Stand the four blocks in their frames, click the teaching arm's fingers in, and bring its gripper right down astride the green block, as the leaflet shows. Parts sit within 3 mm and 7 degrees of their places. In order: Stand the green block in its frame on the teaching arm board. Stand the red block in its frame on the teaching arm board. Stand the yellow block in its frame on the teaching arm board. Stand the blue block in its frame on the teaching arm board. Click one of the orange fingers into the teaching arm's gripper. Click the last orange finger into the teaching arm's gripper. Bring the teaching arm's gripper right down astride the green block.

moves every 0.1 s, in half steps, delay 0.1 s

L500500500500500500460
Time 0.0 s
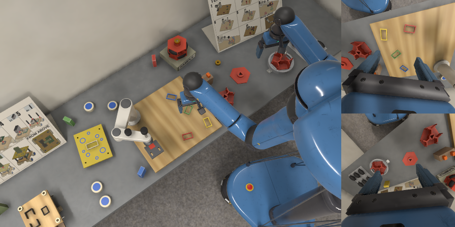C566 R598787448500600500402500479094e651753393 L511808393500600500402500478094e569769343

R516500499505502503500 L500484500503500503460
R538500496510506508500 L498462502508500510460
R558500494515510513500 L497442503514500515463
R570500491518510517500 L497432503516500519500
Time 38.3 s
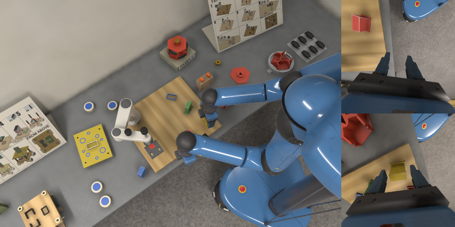C566 R530837391501600500533500406064e604749387 L503820338500600500536500407044e581771321

R527458511500504500500 L487486488502530500500
R552474522500510500500 L482490483502534500500
R572478530500514500500 L479494478502536500500
R585476535500516500500 L477496476502536500500
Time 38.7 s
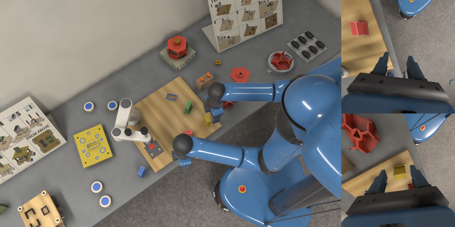C566 R535829393500600500530500405064e614757387 L501817336501600502517502401050e578771322

R592478537500518500500 L472498475504536499500
R592478537500518498500 L472500475504536499500
R592478537500516498500 L472500475502536502500
R592480537500518500500 L474500475502536502500
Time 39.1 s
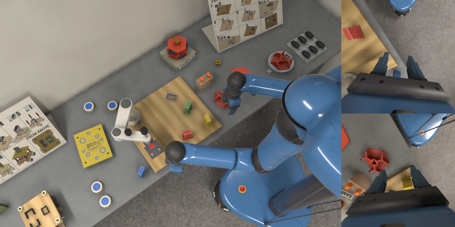C566 R557823402500600500516500401064e633766388 L494817330502600504485505401050e572771323

R594484539502518498500 L474498475502536502500
R594486539502518498500 L474498475502536502500
R594490539500518500500 L472500475502536502500
R594496539500518500500 L472500475504538501500
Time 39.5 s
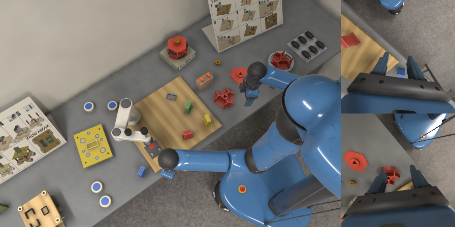C566 R577819410499600500502500400064e651770387 L488817324503600506459507409050e566771322

R590502536500516498500 L473500477504536501500
R581506534500514498500 L471500480502536502500
R563508525502512498500 L472502485502536502500
R543506517502508498500 L472504492505536503500
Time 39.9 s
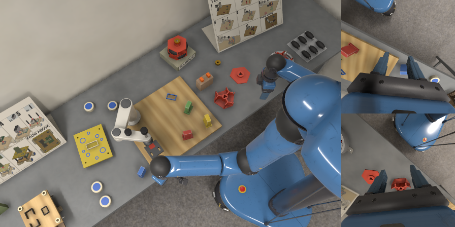C566 R594819417499600500492499400064e665771383 L482817320504600508437509423050e559770321

R522504509 L469506500505536503500
R507502503500502500500 L469510507502536502500
L468510511503536503500
L468510513505536503500
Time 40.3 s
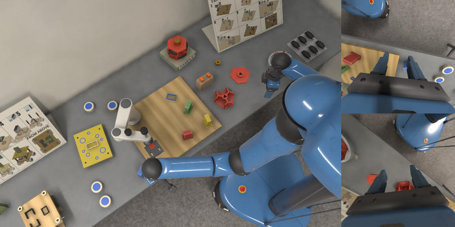C566 R600820419500600500488500401064e669771380 L475819320505599510416510446050e552768321

L468510515505536503500
L466510515505536503500
L468512515505536503500
L468512515505536505500
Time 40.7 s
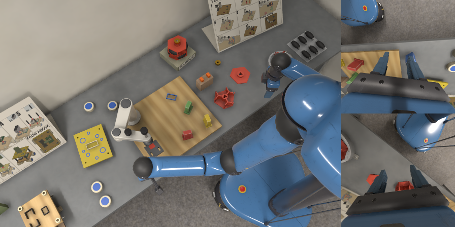C566 R600820419500600500488500401064e669771380 L468822323507599512404510473050e544766321

L468510515505534505500
L468510515505534505500
L469510517505536505500
L468510515505536505500
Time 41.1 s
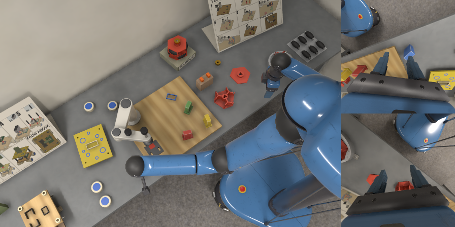C566 R599820419500600500488500401064e669771380 L461824327507599515400507500050e537763321

L470512513505536505500
L470514515505536505500
L476516513505534505500
L481516508505530505500
